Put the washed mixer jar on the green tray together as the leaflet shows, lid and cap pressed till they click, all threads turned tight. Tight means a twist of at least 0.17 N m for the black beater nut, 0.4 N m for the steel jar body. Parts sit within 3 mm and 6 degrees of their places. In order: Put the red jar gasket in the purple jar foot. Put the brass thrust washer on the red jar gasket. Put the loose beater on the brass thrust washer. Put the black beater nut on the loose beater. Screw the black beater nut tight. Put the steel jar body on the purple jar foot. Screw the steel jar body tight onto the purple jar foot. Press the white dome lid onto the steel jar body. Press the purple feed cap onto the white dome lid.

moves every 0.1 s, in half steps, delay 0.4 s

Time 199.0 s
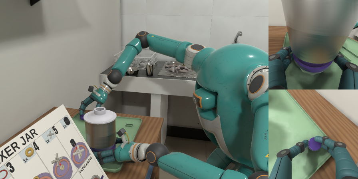C518 R441625529440571462433482572023t500479644i512511643m488527647e512546605 L470621450421525556556493583095t500558646i512444647m488446647e579605376

R508380487500496498500t500506498i500503501m500487497
R509380483500494500500t500505498i500504501m500488497
R515384470500494500500t500505499m500489498
R521394455500494498500t500504499i500503501m500490498e506464487
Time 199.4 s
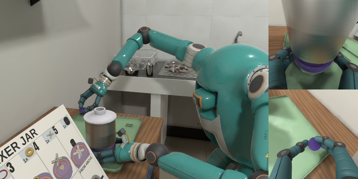C518 R441612528441570461432482571023t500479645i512511644m488527647e515539606 L470621450421525556556493583095t500558646i512444647m488446647e579605376

R535422428500494498500t500506498i500501500m500487497e493460469
R546450408500494500500t500507498
R554476395500494500500t500508498i500499500
R555494391500496500500
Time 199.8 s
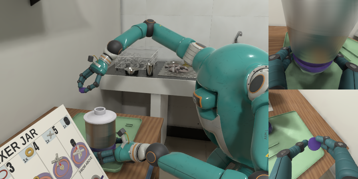C518 R444586523442571459429482568026t500478645i512515644m488527647e520530607 L470621450421525556556493583095t500558646i512444647m488446647e579605376

R557500389500494500500e465472422
R557500391498494500500m500489497e472470419
R557500389498494500500t500507498i500501500m500490497e473474411
R557502391500494500500t500506498e476480405
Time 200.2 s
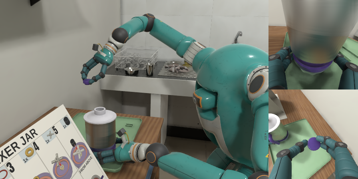C518 R454574505445571457426482565026t500477645i512516645m488526647e516522598 L470621450421525556556493583095t500558646i512444647m488446647e579605376

R552500397500494500500t500505499i500502501m500491498e482484406
R548502410498496500500e488488415
R534506436t500506498m500489497
R520512463500498500500m500490498
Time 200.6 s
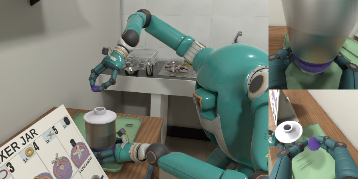C518 R466574481447571454424482562026t500477646i512515645m488526647e509516580 L470621450421525556556493583095t500558646i512444647m488446647e579605376

R509510481500498500500t500506498m500491498
R503504492m500492498
R500502498m500491498
Rm500490498
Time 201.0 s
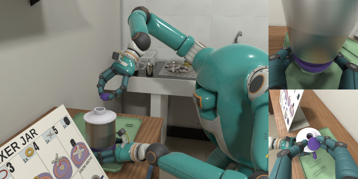C518 R477574461447571453422482560027t500477646i512517646m488526647e506513562 L470621450421525556556493583095t500558646i512444647m488446647e579605376

hold
hold
hold
R482504485
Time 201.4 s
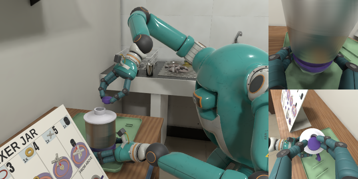C518 R478576459448571452422482559027t500477646i512517646m488526647e506514559 L470621450421525556556493583095t500558646i512444647m488446647e579605376

R468508473m500491498
R469514475
R480516485
R491512493
R496510497
R498510500t500505499m500492498
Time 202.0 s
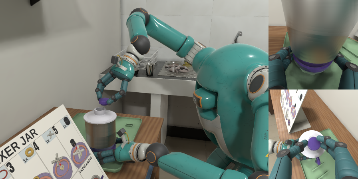C518 R474577456448571452422482559027t500477646i512517646m488526647e505516556 L470621450421525556556493583095t500558646i512444647m488446647e579605376

R500512500
R500510500
R500506500
hold
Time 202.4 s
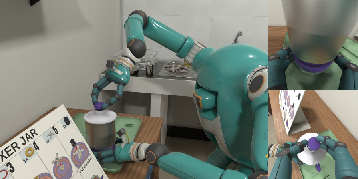C518 R472579454448571452421482559027t500477646i512517646m488526647e503518554 L470621450421525556556493583095t500558646i512444647m488446647e579605376

Ri500501500
Rt500504499
hold
Rt500507497i500498499m500489497
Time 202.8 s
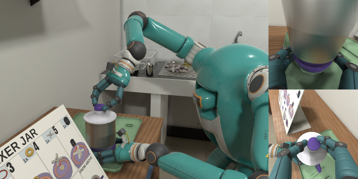C518 R472581454448570452421482559028t500477646i512517646m488526647e503519554 L470621450421525556556493583095t500558646i512444647m488446647e579605376

R500504500t500517494i500491497m500482495
R502504498t500527488i500483493m500475491
R502506498t500530486i500483493m500471489
R502506498m500469488
R500510500t500526488m500466487
R500516500t500524489i500498500e501498494
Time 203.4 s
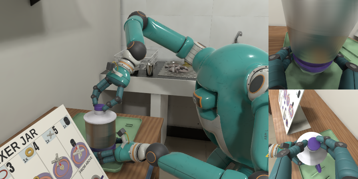C518 R472581454448570452421482559024t500478645i512513644m488526647e503519554 L470621450421525556556493583095t500558646i512444647m488446647e579605376

R500522500m500464486e499502494
R500526502
R498528502
R498530502t500525487m500467489
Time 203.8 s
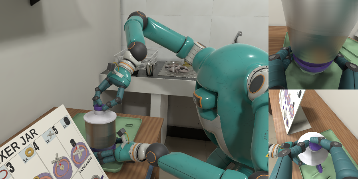C518 R472581453448570452422482559014t500482644i512499638m488529647e503519553 L470621450421525556556493583095t500558646i512444647m488446647e579605376

R498530502
hold
hold
R497518504
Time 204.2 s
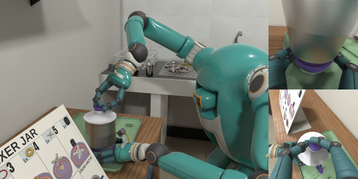C518 R473582453447569451422481559014t500483644i512499639m488529647e503519552 L470621450421525555556493583095t500558646i512444647m488446647e579605376

R497506504
R495498503
R498494502
R498492502
hold
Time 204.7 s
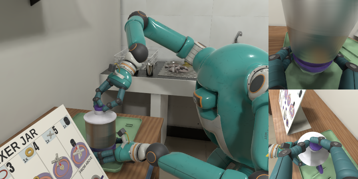C518 R473582453447569452422481559014t500484643i512499639m488530647e503518552 L470621450421525556556493583095t500558646i512444647m488446647e579605376

hold
hold
R500500500t500513495m500482496 L502504498t500486501i500511501m500511501
R500502500t500499500m500499500 Lt500501500i500501500m500500501
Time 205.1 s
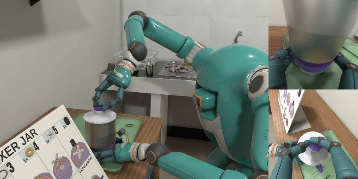C518 R472581453448571453422482559014t500483643i512499639m488530647e503518553 L470621450421525556556493583095t500558646i512444647m488446647e579605376

R502502500t500499500i500502500m500501500 L500502500t500502500i500499500m500498500
Rt500498500i500503501m500503500 Lt500502500i500497500m500497500
Rt500498499i500505501m500504500 L502498500t500503500i500496500m500496500
R500500502t500492500i500515504m500507500 L502496498t500507500i500492500m500492500
Rt500481500i500528506m500514499 L505496497t500508500i500492500m500491500
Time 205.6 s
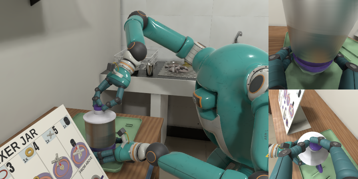C518 R472581453448570452422482559017t500481644i512499639m488531648e503518553 L470621450421526555556493583098t500560646i512443647m488445647e579605376

R502496500t500480501i500530506m500511499 L511496494t500505500m500492499
R505480505t500487501i500525504m500505499 L527494480
R513462510i500515502m500498500 L546492464
R525454520i500508501m500495500 L561486455
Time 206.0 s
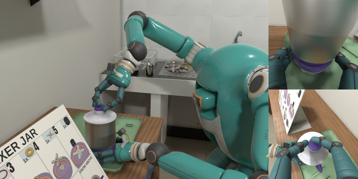C518 R472581453448570452422482559025t500478644i512504640m488534648e503518553 L470621450421526555556493583106t500563646i512439647m488441648e579605376

R534450529i500504500e523466534 L568480454
R537452536e525468536 L557476458
R535456534e523472536 L541478470
R530464529i500501500 L523488483
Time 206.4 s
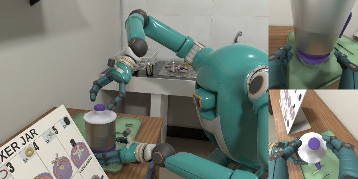C518 R474576455448571452421482559062t500460645i512536647m488542647e505515557 L478619444421526555556493583118t500568646i512433647m488433647e589599369

R521476519
R511488510
hold
hold
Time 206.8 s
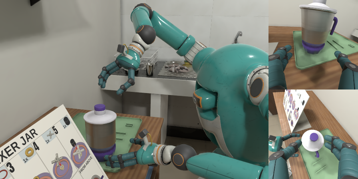C518 R482565462448570452422482559062t500460645i512538647m488539647e510508564 L489614436421526555556493583118t500568646i512433647m488433647e599590364

hold
hold
hold
hold
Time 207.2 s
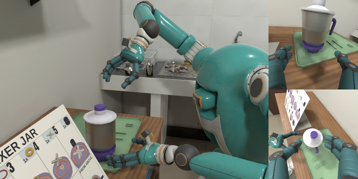C518 R484563464448571452422482559062t500460645i512539647m488539647e511507566 L489614436421526556556493583118t500568646i512433647m488433647e599590364

hold
hold
hold
hold
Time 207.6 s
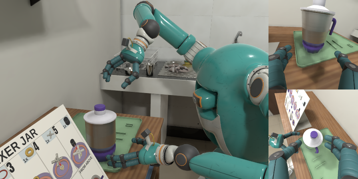C518 R484563464448571452422482559062t500460645i512539647m488539647e511507566 L489614436421526556556493583118t500568646i512433647m488433647e598590364

hold
hold
hold
hold
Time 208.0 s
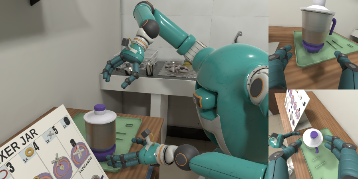C518 R484563464448571452422482559062t500460645i512539647m488539647e511507566 L489614436421526555556493583118t500568646i512433647m488433647e598590364

done
